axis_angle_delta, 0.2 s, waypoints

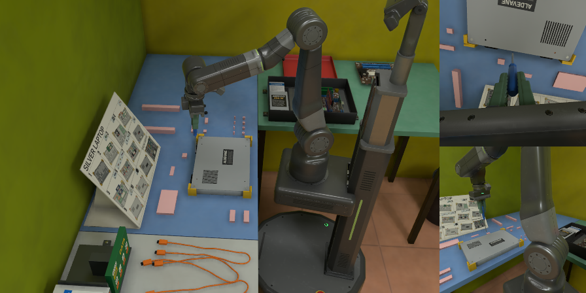R 477 117 194, 5 -4 -100, -42 91 -5, 13. Base. Camera 95 1314 1151, 18 -74 -65, -97 -24 0

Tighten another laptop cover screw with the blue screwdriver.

position: -0.5 2.6 0.1; rotation: 0.06 -0.04 1.00 24.6; gripper: 0.4
base: 0.0 0.0 0.0
